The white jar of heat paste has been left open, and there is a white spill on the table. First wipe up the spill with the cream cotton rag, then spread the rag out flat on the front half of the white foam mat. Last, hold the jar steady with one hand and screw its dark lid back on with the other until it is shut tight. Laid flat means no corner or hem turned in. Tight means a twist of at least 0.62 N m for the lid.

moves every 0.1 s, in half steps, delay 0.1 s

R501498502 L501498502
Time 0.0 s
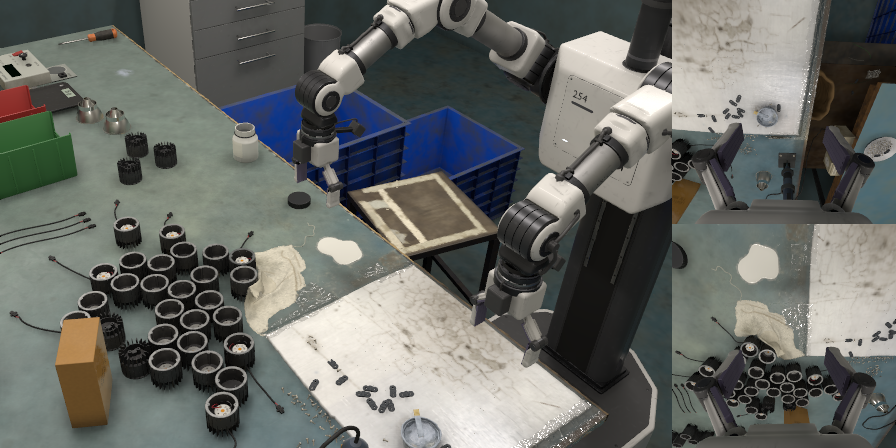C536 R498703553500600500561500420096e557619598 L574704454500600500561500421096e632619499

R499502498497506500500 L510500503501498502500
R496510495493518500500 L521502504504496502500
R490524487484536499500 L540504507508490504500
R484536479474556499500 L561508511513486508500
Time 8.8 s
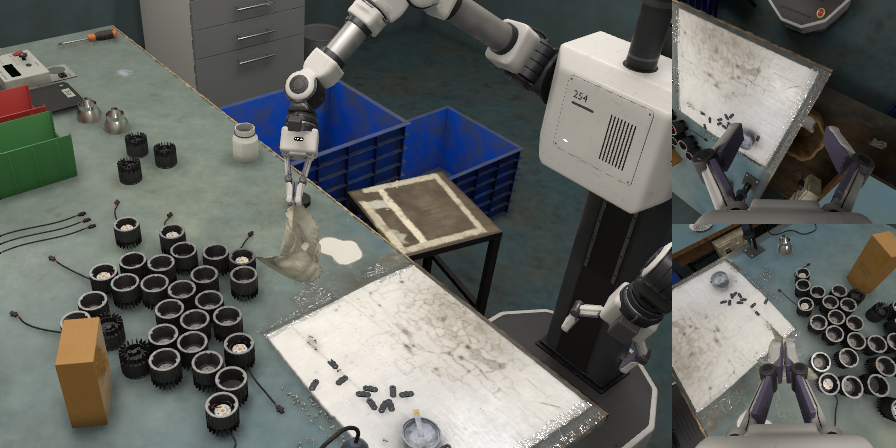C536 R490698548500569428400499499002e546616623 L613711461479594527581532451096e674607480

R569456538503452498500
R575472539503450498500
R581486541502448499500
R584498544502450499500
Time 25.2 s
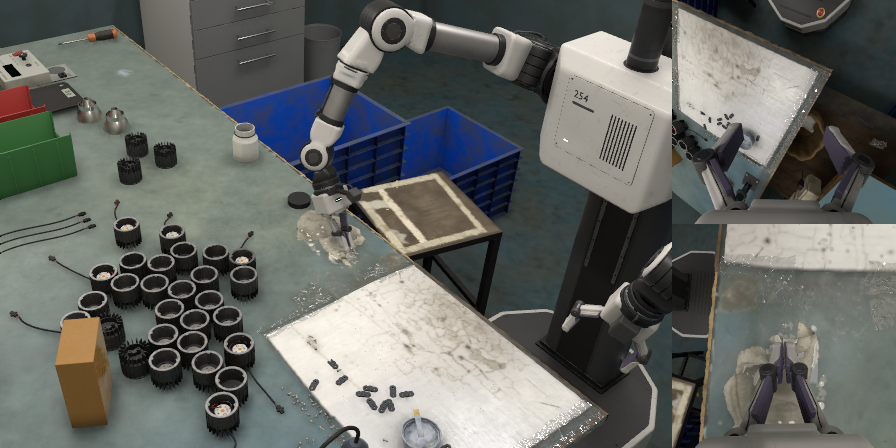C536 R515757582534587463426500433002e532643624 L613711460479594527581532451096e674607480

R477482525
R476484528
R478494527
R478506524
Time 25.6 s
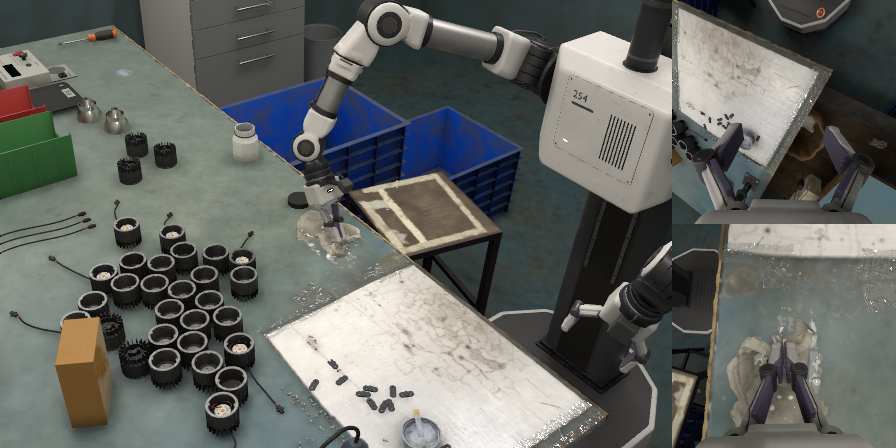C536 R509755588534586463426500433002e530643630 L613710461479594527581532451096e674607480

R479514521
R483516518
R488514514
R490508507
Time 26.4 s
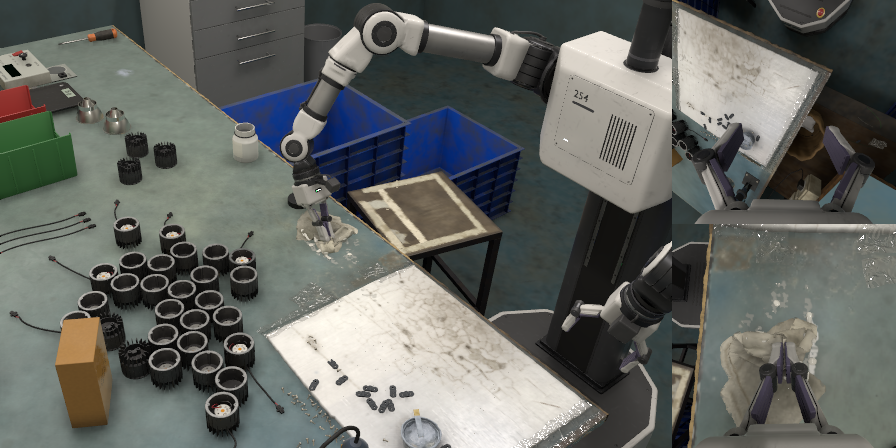C536 R503758590534587463426500433002e529648630 L614711461479594527581532451096e674607480

R488504484
R489506486
R492506486
R496504491
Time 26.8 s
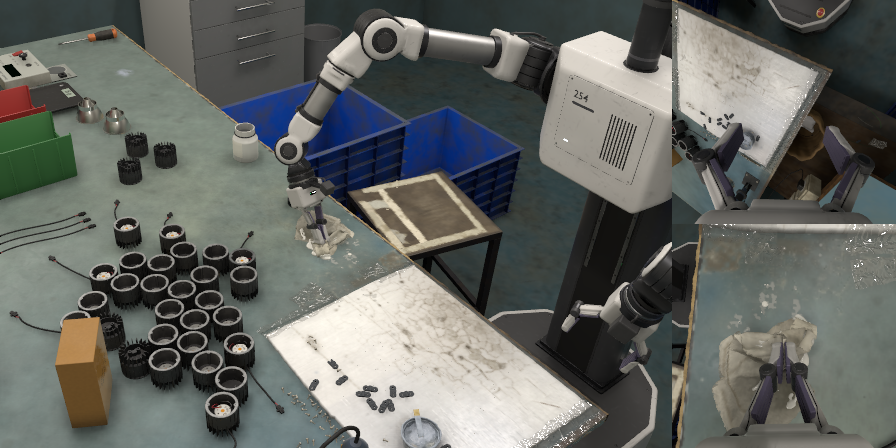C536 R501758587534587463426500433002e529650627 L614711461479594527581532451096e674608480

R498504494500500500500
R499496498
R500486500498500497500
R502470503495500496500
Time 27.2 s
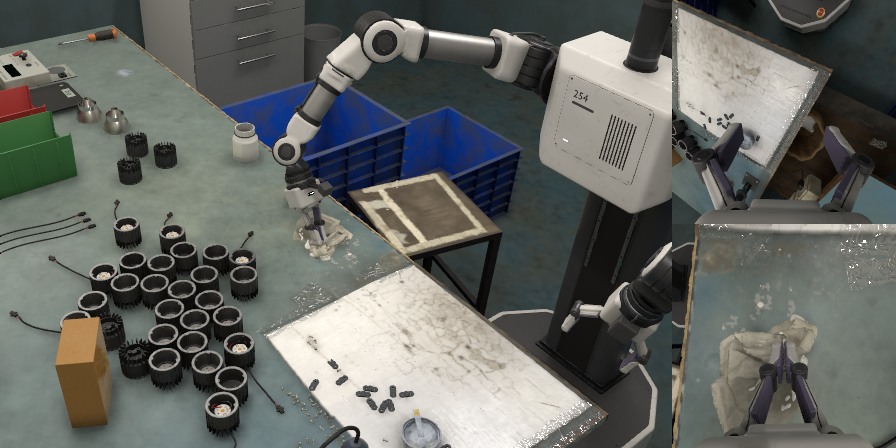C536 R500757587535586463426501433002e529650627 L613711460479594527581532451096e674608480

R504452505494500495500
R502440509494500495500
R500434513495500494500
R496432518496498495500
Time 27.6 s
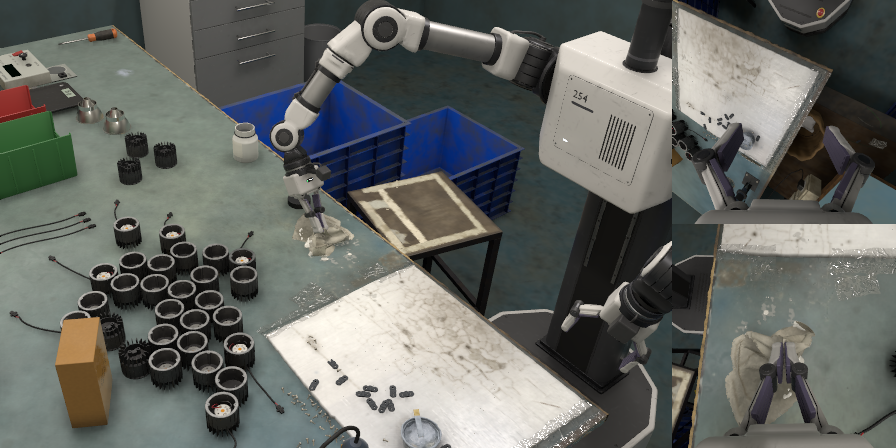C536 R500746588537583459426500433002e530643633 L613710461479594527581532451096e674607480

R493432520498498497500
R493432523498500497500
R492432526498500497500
R492430529496498495500
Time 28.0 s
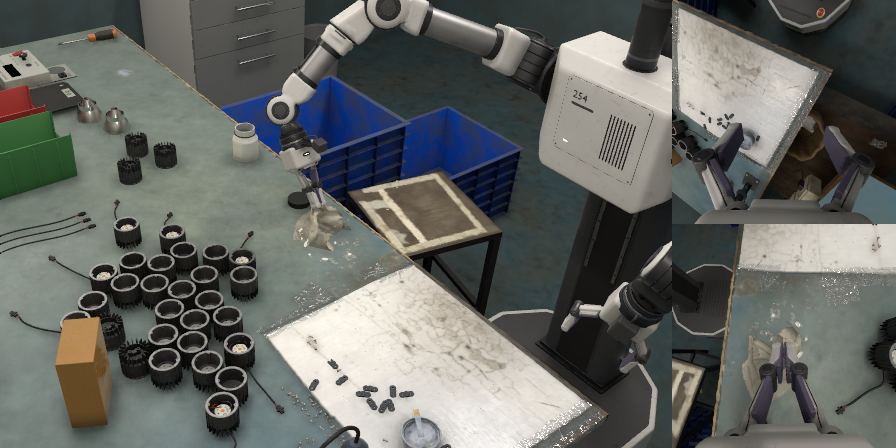C536 R498730594539581457426500433002e532635641 L613711461479594527581532451096e674607480

R489430531495498494500
R485432534491500492500
R485432534489500488500
R487430530489498488500
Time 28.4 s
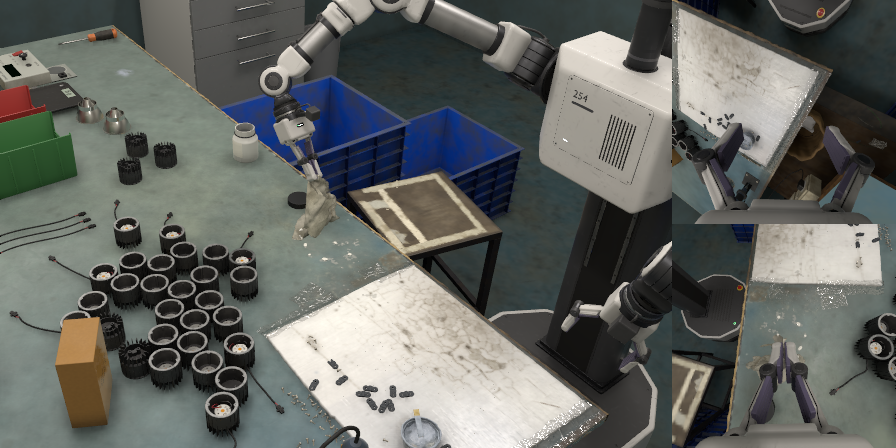C536 R495717600543576452426500433002e533632650 L613711461479594527581532451096e674607480

R489428526490498490500
R493426518492500493500
R500426507495500494500
R508428494
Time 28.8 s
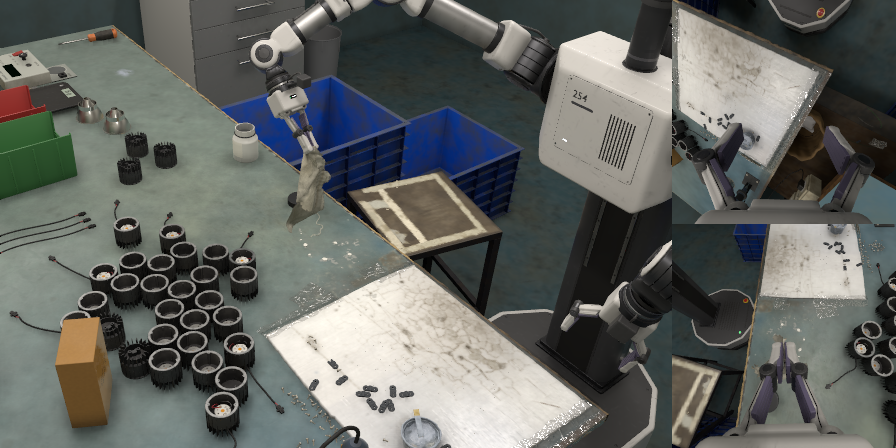C536 R493702604547571448426500433002e535629655 L613710461479594527581532451096e674607480

R514436482
R526452465499500498500
R535466451496500498500
R544480436495500496500
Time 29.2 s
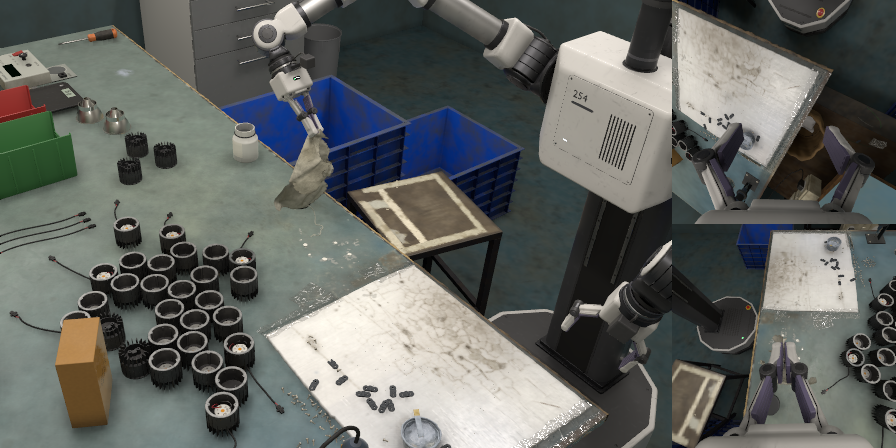C536 R497692597548570448426500433002e539622653 L613711461479594527581532451096e674607480

R552490426
R557496419495500496500
R557496419495500496500
R555498420495500496500
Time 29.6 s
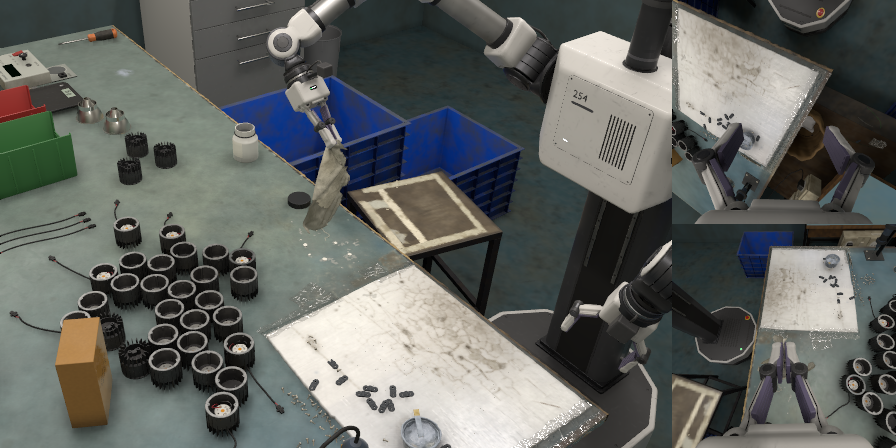C536 R508691580550568446426501432002e542616643 L613711461479594527581532451096e674607480

R552498426495500496500
R534498452
hold
hold
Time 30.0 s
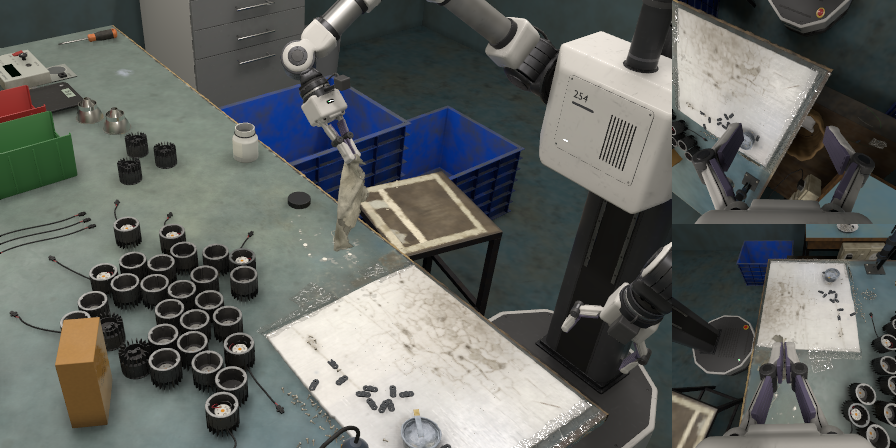C536 R515690570551566445427501432002e545613635 L613711460479594527581532451096e674607480

hold
hold
R525498466499500498500
R546498432498500497500
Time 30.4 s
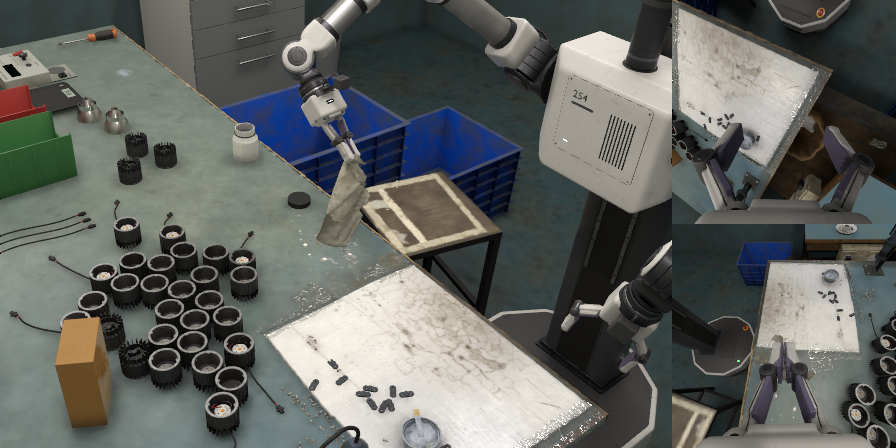C536 R516690568552565444426501432002e545613633 L613710461479594527581532451096e674607480

R557498416496500498500
R555496420495500496500
R549496433
R542498443496500498500
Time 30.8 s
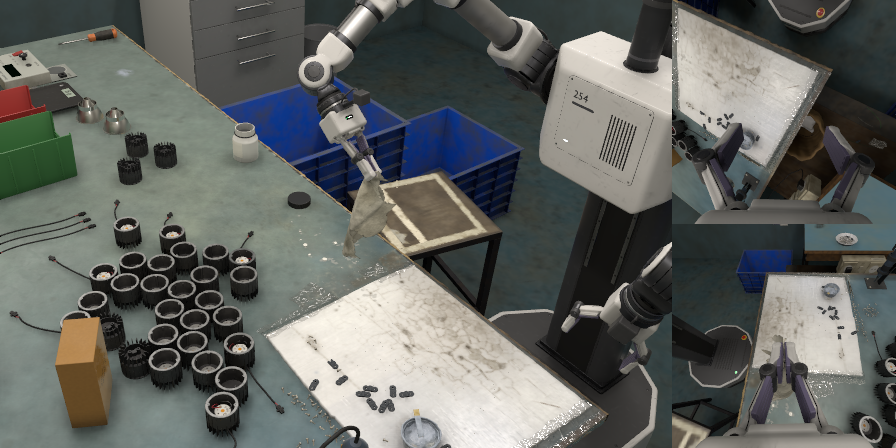C536 R527690551553563444427501432002e552610619 L613711460479594527581532451096e674607480

R530498460496502498500
R519498475
R510498490
hold
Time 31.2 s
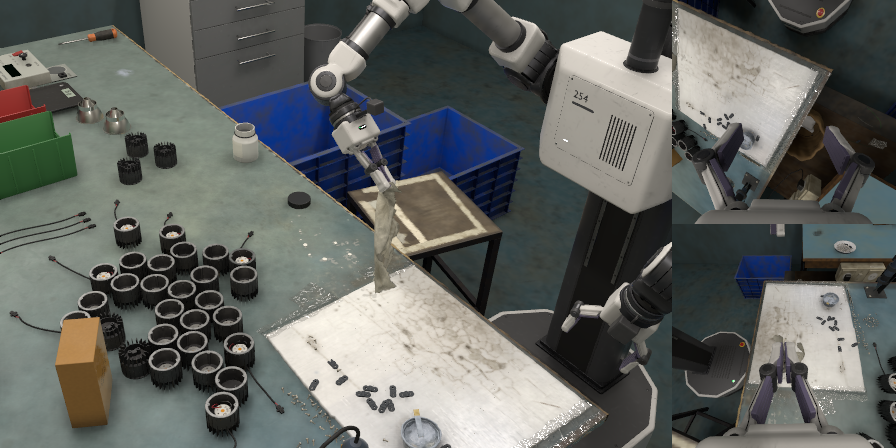C536 R531690544553562442426501433002e555610614 L613711460479594527581532451096e674607480

hold
hold
hold
hold
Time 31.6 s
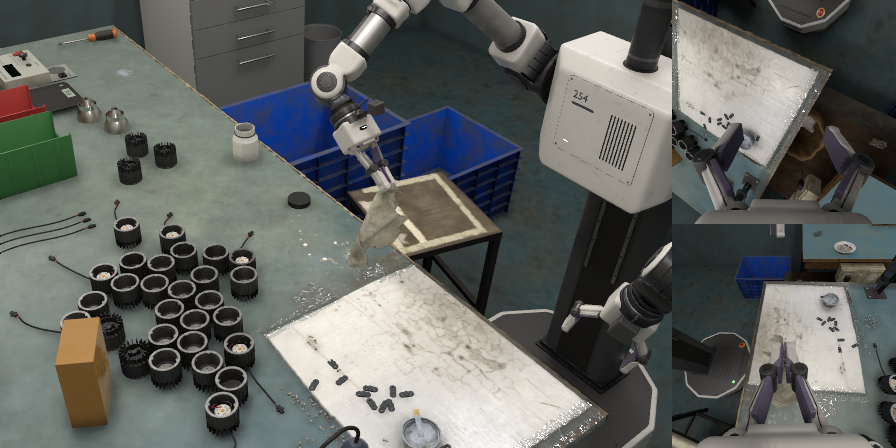C536 R531690544553562442426501433002e555610614 L613711460479594527581532451096e674607480

hold
hold
hold
hold
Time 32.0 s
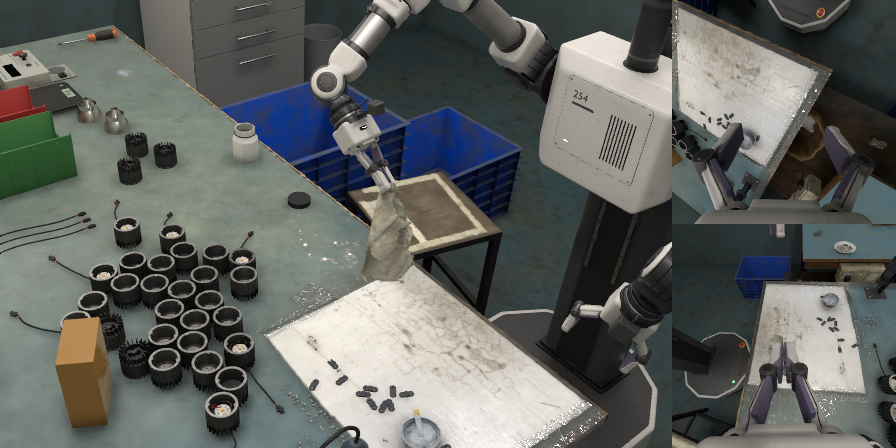C536 R531690544553562442426501433002e555610614 L613711460479594527581532451096e674607480

hold
hold
hold
hold
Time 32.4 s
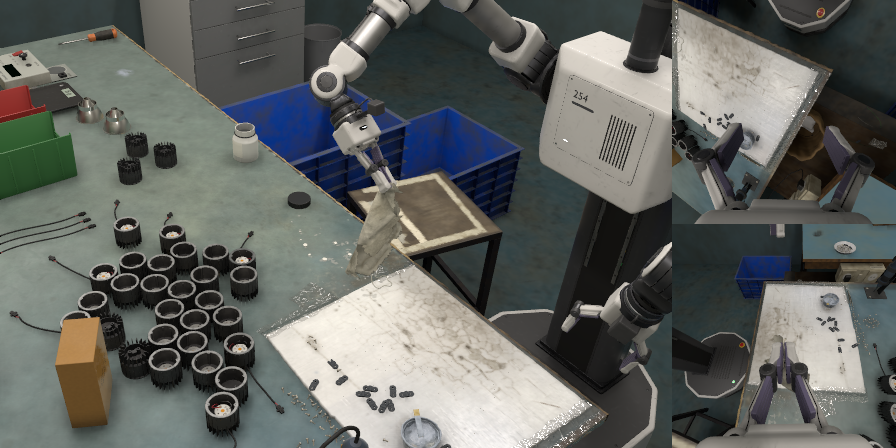C536 R531690544553562442426501433002e555610614 L613711460479594527581532451096e674607480

hold
hold
hold
hold
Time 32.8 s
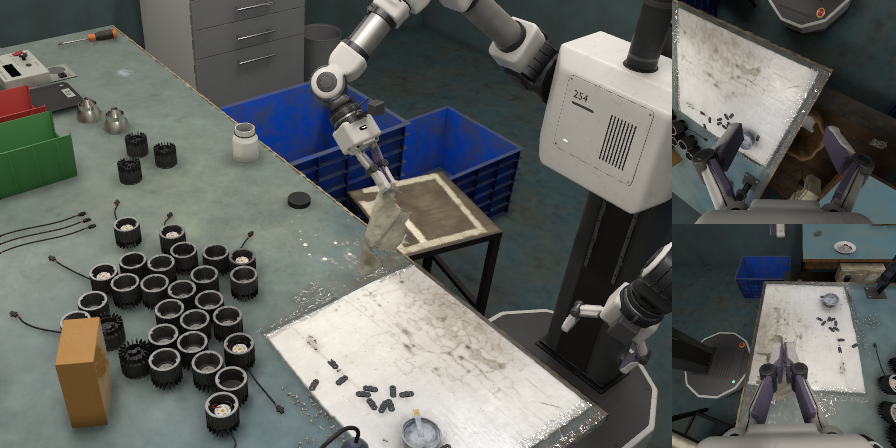C536 R531690544553562442426501433002e555610614 L613711460479594527581532451096e674607480

hold
hold
hold
hold
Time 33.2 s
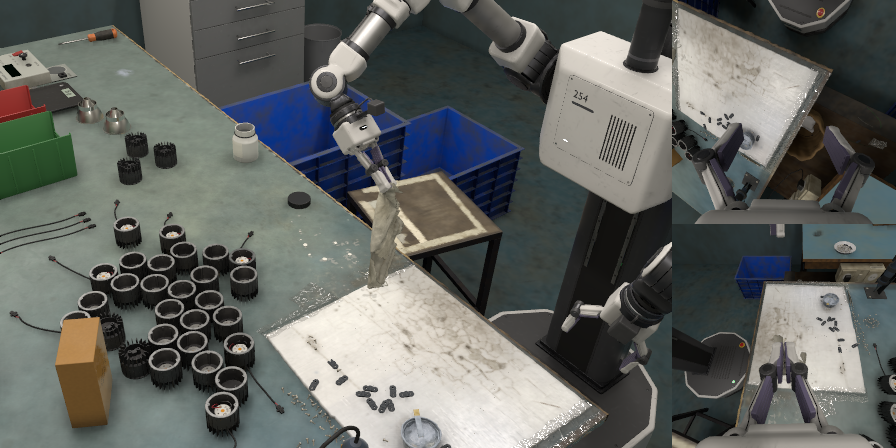C536 R531690544553562442426501433002e555610614 L613711460479594527581532451096e674607480

hold
hold
hold
hold
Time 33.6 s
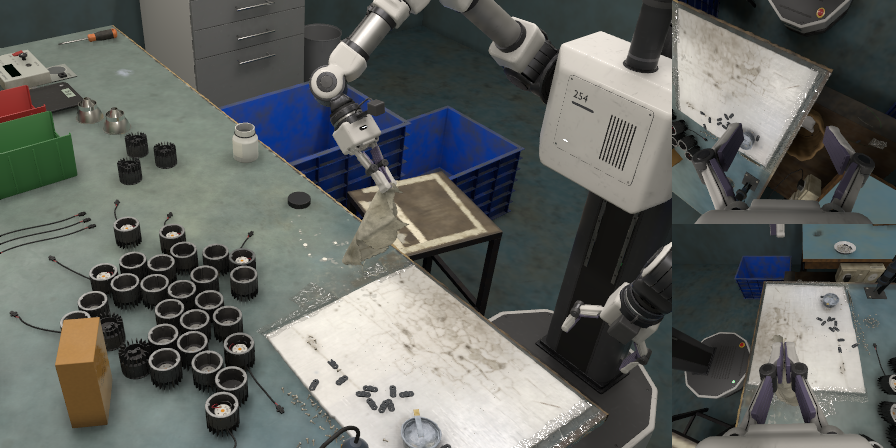C536 R531690544553562442426501433002e555610614 L613711460479594527581532451096e674607480

hold
hold
hold
hold
